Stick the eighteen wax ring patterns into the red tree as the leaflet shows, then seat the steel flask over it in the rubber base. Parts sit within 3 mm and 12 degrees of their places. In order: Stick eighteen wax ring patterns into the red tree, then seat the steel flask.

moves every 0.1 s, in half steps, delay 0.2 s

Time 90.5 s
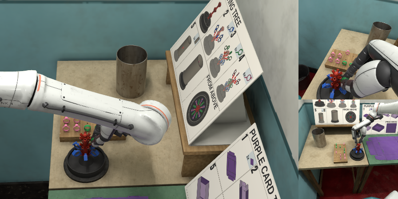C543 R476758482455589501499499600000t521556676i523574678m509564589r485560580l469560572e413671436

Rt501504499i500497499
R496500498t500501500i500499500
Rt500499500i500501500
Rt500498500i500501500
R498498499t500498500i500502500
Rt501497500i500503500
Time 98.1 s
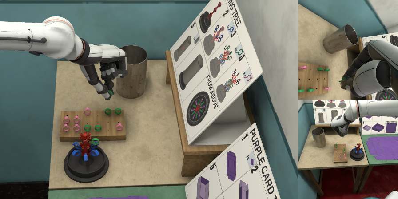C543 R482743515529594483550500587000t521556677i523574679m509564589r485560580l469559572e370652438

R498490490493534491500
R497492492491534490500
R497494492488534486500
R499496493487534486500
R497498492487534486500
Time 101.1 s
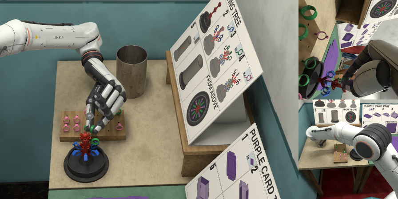C543 R474756491468540414592491461000t521556677i523574679m509564589r485560580l469559572e402688484

hold
hold
hold
R499500497508504497500
R498502495513508495500
R499502493
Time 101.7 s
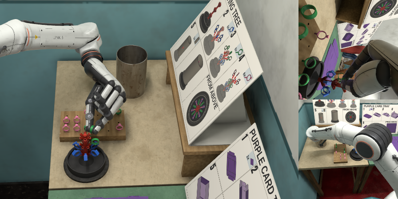C543 R473756491468540414592491461000t522556677i523574679m509564589r486561579l469559572e401687484

R497504492
R497504492
R498504490
R498506490501500498500
R497506492
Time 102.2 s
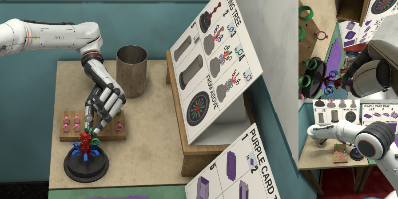C543 R473757490466546418590491458000t522556677i523574679m509564589r486561579l469559572e401686482

R497504492
R497504492
hold
hold
hold
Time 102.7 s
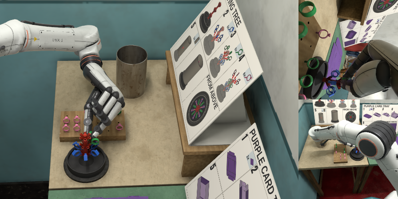C543 R472759488466546418590490457000t521556677i523574679m509564589r486561579l469559572e401685482

hold
hold
hold
R500500496
hold
hold
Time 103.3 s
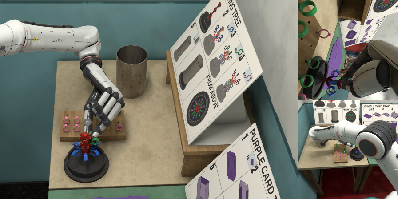C543 R472759488466546418590490458000t521556677i523574679m509564589r486561579l469559572e401685482

Rt502507498i501495498
Rt500502499i500498499
Rt500499500i500501500
Ri499503501
Rt500501499i499504501
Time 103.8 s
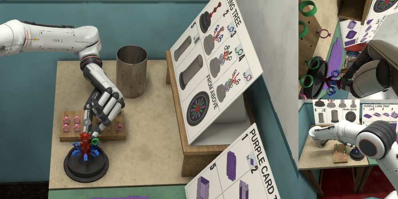C543 R472759488466546418590490458000t521553677i524572678m509564589r486561579l469559572e401685482

Rt500500499i499505501
Rt501496500i499510501m500499503r500499502l500499502
Rt501495500i498516501m500499508
Rt501497500i498517500m500499508r500497508l501497507
Rt500501500i499507499m500500507r500498506l501498505
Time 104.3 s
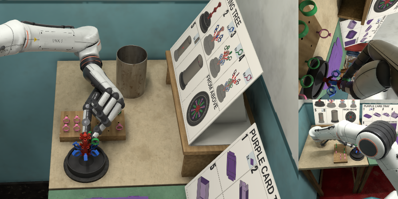C543 R472759488466546418590490457000t521551677i523576679m509563590r486560581l469558573e401685482

Rt500503500i501496499m500501505l502497505
R498498499i501493499m500500503r500500503l501498504
Rt500502500i501493499m500500503
Ri500498500m500500503r500500503
R499498497m500500503r500500503l501501502
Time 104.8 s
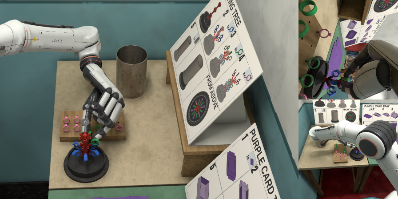C543 R472759488466546418590490458000t522551677i523582678m509563601r486558589l470554581e401685482

Rr500500503
Rm500499502r500500503l500501502
hold
hold
R501498507t500499500i500501500
R506496516
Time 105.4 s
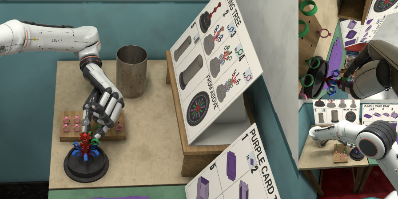C543 R472759488466546418590490458000t522552677i523581678m509562605r486558594l470555584e401685482

R511488524
R512480527t500499500
R510476528505494498500
R505478524511488494500
R502478520517482492500
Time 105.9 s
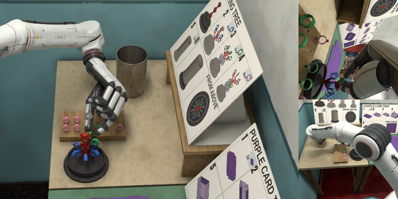C543 R474757493466546418590490458000t521551677i523582678m509562605r486558594l470555584e402689484

R500480515519476491500
R499480513524472491500
R497482512525472491500
R495484511528472495500
R495486507528472497500
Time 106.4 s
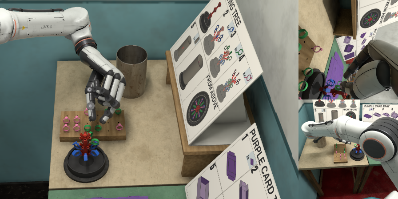C543 R476753499484559421596489473000t521550677i523582678m509562605r486558594l470555584e394678479

R495486502529472497500
R493488501530472500500
R493488501527472503500
R494490499526470505500
R494490498526470505500
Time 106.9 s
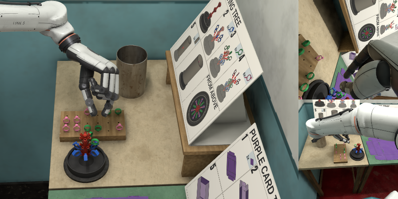C543 R476750503505577436599490497000t521550677i523582678m509562605r486558594l470555584e382662464

R493490495525470507500
R493492495524470510500
R493494495521470511500
R495494496519470510500
R495496496519468512500
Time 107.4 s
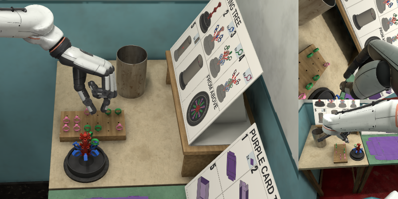C543 R475749504515589458597495524000t521550677i523582678m509562605r486558594l470555584e372653446

R493498497516466513500
R493498497512464512500
R493498497509464508500
R492502499508464508500
R491502501505464504500
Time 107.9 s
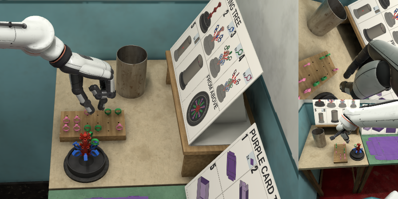C543 R474749505515596475585500553000t521550677i523582678m509562605r486558594l470555584e365651436

R491504501501464503500
R489506500500464500500
R488508502499464497500
R488508502500464496500
R487510501501464494500
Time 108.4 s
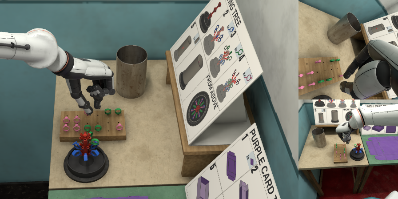C543 R471751506519597483562501578000t521550677i523582678m509562605r486558594l470555584e363650433

R487512499499466491500
R487514499499468491500
R487516501501468492500
R487514499502470490500
R490516498504470491500
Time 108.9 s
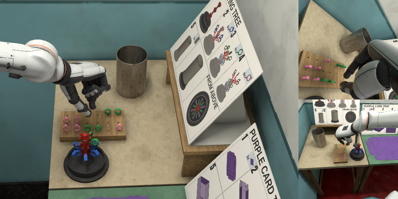C543 R469754508532594490533499594000t521550677i523582678m509562605r486558594l470555584e362650432

R491518496506472492500
R493520495506474492500
R493520495506476492500
R496522494507478494500
R496522494506482496500
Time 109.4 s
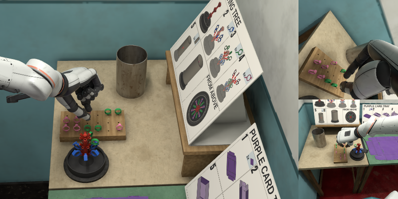C543 R467758508542591503506494600000t521550677i523582678m509562605r486558594l470555584e362650431

R497522497
R498520499
R501512498
R499504497
hold
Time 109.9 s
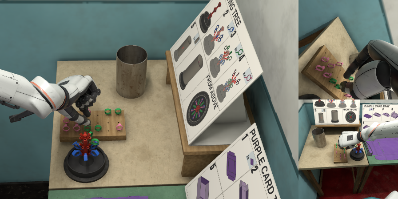C543 R466764508545589512493490599000t521550677i523582678m509562605r486558594l470555584e366651433

R498498499
hold
hold
R500498500
hold
R500498500
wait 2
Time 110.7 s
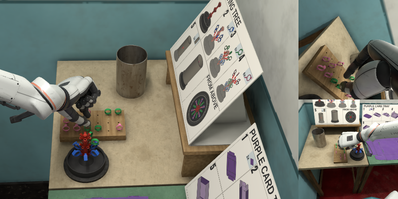C543 R466764508544589511494490599000t521550677i523582678m509562605r486558594l470555584e367651433

R499514497
R499526497
R501532498
R498528499
R498522499
R498516499
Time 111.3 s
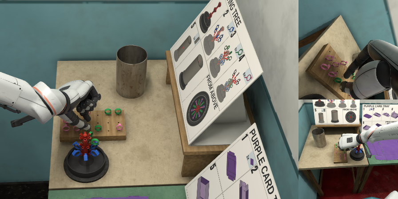C543 R466769508544589511494491599000t521550677i523582678m509562605r486558594l470555584e370651434

R501508498
hold
hold
R498498499
Rt500503500i500497500
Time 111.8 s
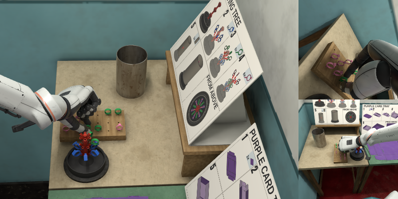C543 R466773508544589511494490599000t521550677i523582678m509562605r486558594l470555584e372652435

Rt500505500i500494500
Rt500505500
Rt500505500i501494500
Rt500505500
R499494497t500502499i501496499
R499486497t500505497i501493497m500500497r500500497l501501498
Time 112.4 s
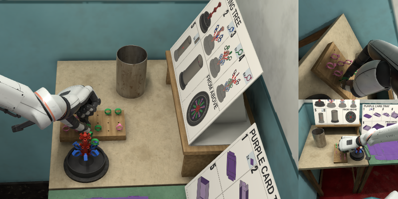C543 R466773508544589511494490599000t522556677i523576679m509562605r486558594l470555584e372652435

R501476498t500507497i501491497m500499495r500500496l501501496
R500466500t501508498i501493498r500500496
R500456500m500500495r500500496l501501496
R499448497499502502500m500500496r500500496l501501497
R504446491501512509500m500500496r500501496l501501497
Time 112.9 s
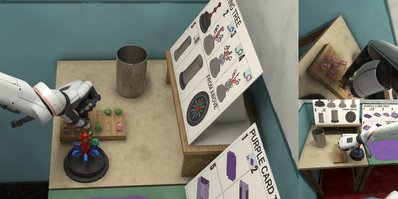C543 R466767508545589511494490599000t521556676i524574678m509561600r486558590l470556581e369651434

R510442482501524518500m500500496r500501496l500501497
R516444472501530522500
R518446464501530522500m500500496r499501496l500501497
R521450457503530523500m500501496r499501496l500501497
R521456450505530524500
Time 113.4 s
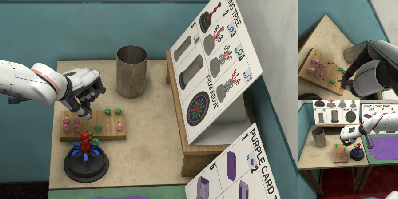C543 R468753503534594506513490599000t521556677i524574679m509562594r486558584l470558576e362650430

R524462445506532522500m500502498r500502498l500501498
R524466443506532522500
R524474443506530522500
R523482440506530522500
R523492442508530521500
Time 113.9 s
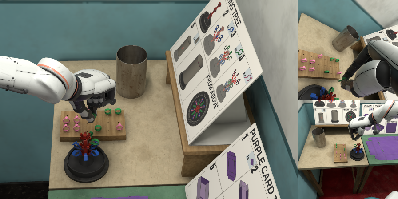C543 R473742489514599505543490590000t521556677i524574679m509564590r486561580l469560572e360650429

R520500443508530521500
R518512447508530521500
R516518452509530519500
R511526459512530518500
R507530464512530518500
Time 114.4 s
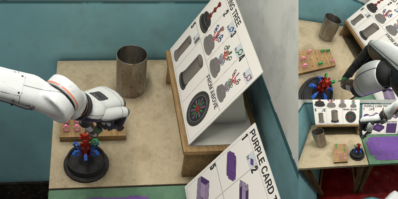C543 R478742474496599513568493573000t521556677i524574679m509564590r486561580l469560572e363650429

R502534475513528516500
R497534488512524514500
R487534505508516508500
R481530518
R482524521t503507498m500500499
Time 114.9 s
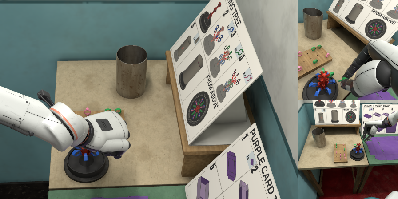C543 R478751468485595527585498553000t521556677i524574679m509564590r486561580l469560572e368651428

R487516514
hold
R497500501
hold
hold
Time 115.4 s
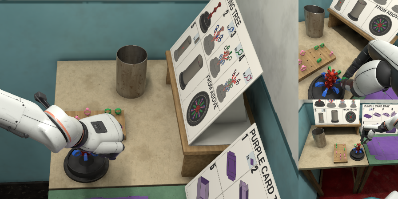C543 R475755472486595527586498552000t522556677i524574679m509564589r486561580l469560572e367651428

R496502500504500502500
R495504502507500505500
R495504502
R495504502
R494504504
R495506507
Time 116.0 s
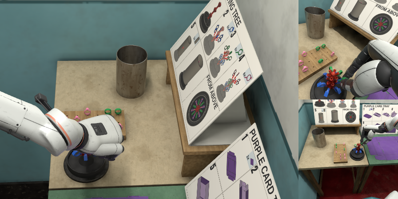C543 R475756473484594530586498552000t522556677i524574679m509564589r486561580l469560572e368651428

R495506507
R496506505
R496504505
R494504504
hold
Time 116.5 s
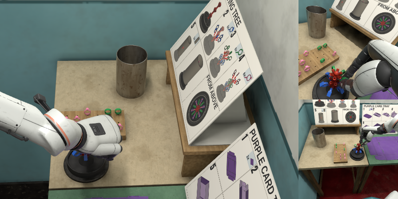C543 R473758474484594530586498552000t522556677i524574679m509564589r486561580l469560572e368651428

hold
hold
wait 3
R497502501
hold
hold
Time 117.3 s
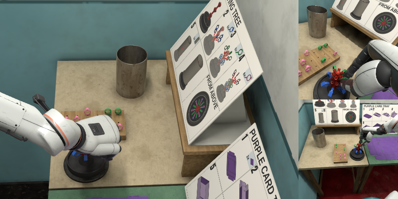C543 R473758475484594530586498552000t522556677i524574679m509564589r486561580l469560572e367651428

Rt501505498i501495498
Rt500502499i500498499
Rt500499500i500501500
Rt500499500i500501500
Rt500498500i500502500
Rt501497500i500502500
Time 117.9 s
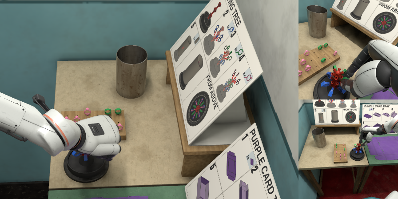C543 R473759475484594530586498552000t522556676i523575678m509564589r486561580l469560572e367651428

Rt500494500i499508500m500499502r500499502l500499502
Rt500494500i499508500m500500503r500498506
Rt499497500i499505500m500498510r500498505l501497507
Rt500501500m500499506r500498510l502496506
Rt500502500i500499500m500499509r500499507l501498507
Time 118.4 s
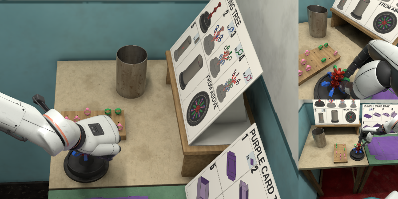C543 R473759475484594530586498552001t522550676i523582678m509563591r486559582l469559574e367651428

Ri500499500m500500508r500499506l500499505
Rr500500503l500500504
hold
R498498499
hold
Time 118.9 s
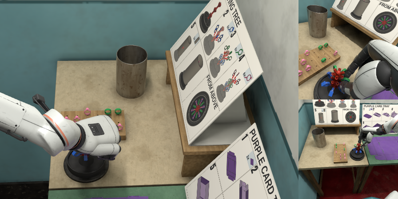C543 R473759475484594530586498552000t522551676i523583678m509562604r486557593l469555583e367651428

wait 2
R504498491
R510496481
R515488474
R520480474500498500500
R522470485495488496500
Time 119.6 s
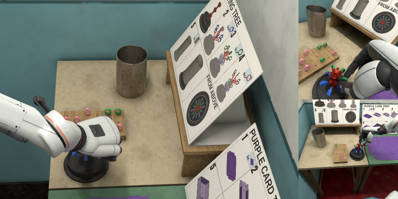C543 R474758473484594530586498552000t522551676i523583678m509562605r486557594l470555584e368651428

R522468500489478491500
R517466520486472487500
R512468538485470485500
R510472554488468482500
R506480563488468482500
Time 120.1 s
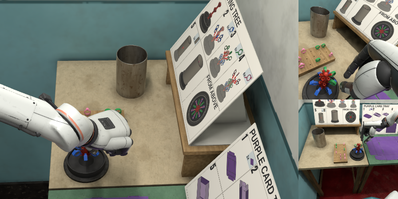C543 R479751471486597521577497564000t522551676i523582678m509562605r486557594l470555584e371651428

R502488572491470481500
R497494579493470480500
R492502584493470480500
R492510586493470480500
R492518586496470479500
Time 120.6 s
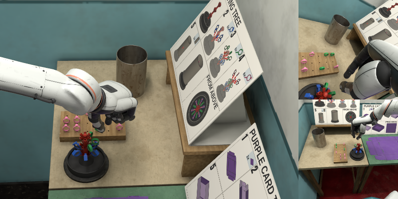C543 R482747489499600507554494584000t522551676i523582678m509562605r486557594l470555584e374652432

R490522585499468478500
R488528580499468478500
R489532571499470478500
R490534563500470478500
R492536555502470479500
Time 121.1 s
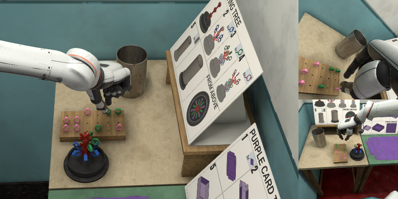C543 R481752512517598503525493597000t522551676i523582678m509562605r486557594l470555584e378653438

R495536543502472479500
R494534530503474482500
R496528514504486491500
R499522502
R499512497
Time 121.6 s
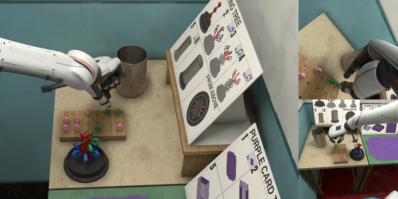C543 R480762527534593509496492600000t522551676i523582678m509562605r486557594l470555584e384656443

hold
hold
hold
hold
R499498497
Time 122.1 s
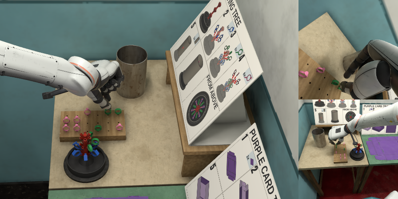C543 R480765527535593511494491599000t522551676i523582678m509562605r486557594l470555584e385657444

R500496496
hold
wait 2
R499512497
R500526496
R500532496
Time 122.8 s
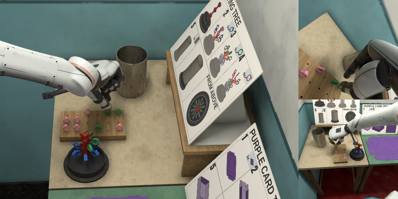C543 R480765527535593511494490599000t522551676i523582678m509562605r486557594l470555584e385657444

R501526498
R499522497
R499514497
R499508497
hold
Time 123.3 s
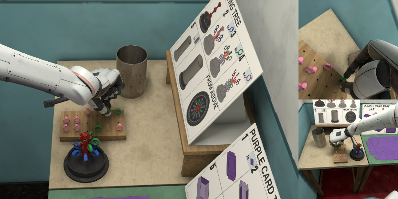C543 R481772526535593511494491599000t522551676i523582678m509562605r486557594l470555584e388658446

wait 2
Rt500504500i501495500
hold
Rt500504500i501494500
Rt499504500i500494500
R498494499t500504500
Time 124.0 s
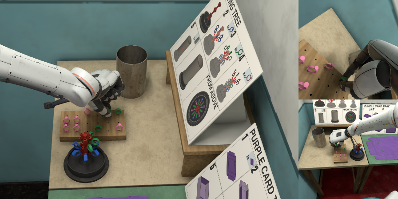C543 R481773526535593511494490599000t522554676i523579679m509562605r486557594l470555584e389658446

R498488499t500499500i500498499
R499480497t501503498i501495498m500500499r500500499l501500499
R499472497t501508497i502492497m500500495r500500496l501501496
R499460497i501493498
R498448499m500500495r500500496l501501496
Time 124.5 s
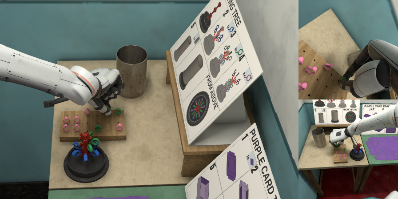C543 R481771527535593511494491599000t521555677i523574678m509562605r486557593l470555584e388658445

R496446498498504499500m500500496r500500496l501501497
R494448498496512500500m500500496r500500496l501501497
R489452495494518499500m500500496r500501496l500501497
R485454494492524499500m500500496r499501496l500500497
R482458490492528499500m500500496r499501496l500501497
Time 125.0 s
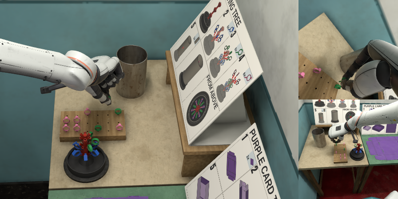C543 R480759526536593508498492600000t521556676i523574678m509562597r486557587l471557578e382655442

R481460488493528497500m500500496r499501496l500501497
R480466485493526495500
R479468482493524495500m500502498r500502498l500501498
R477472482493522495500
R478474480494522493500
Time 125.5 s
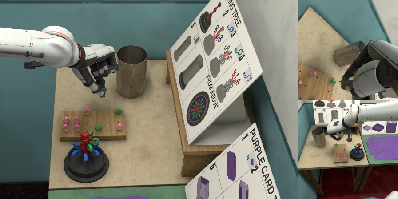C543 R476748523537592493523498597000t521556676i523574678m509562591r486559581l469559573e370652438

R477480477494522493500m500500499r500502499
R476482475495522491500
R475488472494522489500
R475490472493522486500
R474494474493520486500
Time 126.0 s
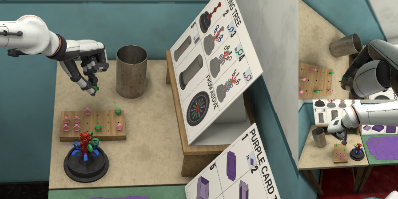C543 R470742516540590481543500590000t521556676i523574678m509564589r486561579l469559572e361650432

R475498476492520483500
R478504475491522481500
R478508475488522477500
R477512477485522474500
R479514478481522472500
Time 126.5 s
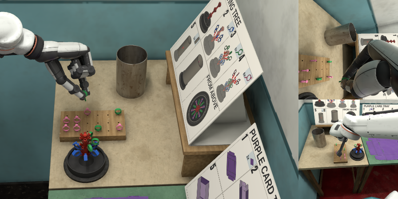C543 R464740509548582468560496580000t521556676i523574678m509564589r486561579l469559572e355650427

R482518477479522474500
R485524474476520475500
R487528475475520476500
R489530474474518478500
R494532473476516481500
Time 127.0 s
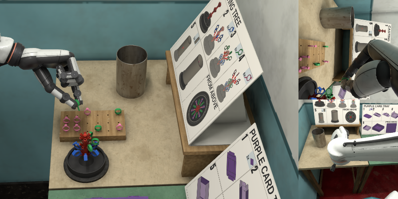C543 R460743502557562446573491568000t521556676i523574678m509564589r486561579l469559572e358650433

R501532472479514487500
R505536472482510490500
R513536471489506495500
R517532470
R514522478
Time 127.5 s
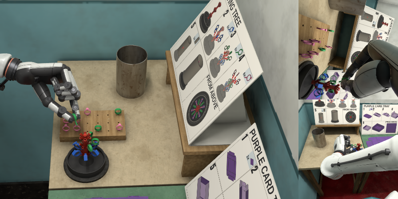C543 R459750495557542429580491560000t521556676i523574678m509564589r486561579l469559572e365653448

R506514485
hold
hold
R503498497506498502500
R507500494510496507500
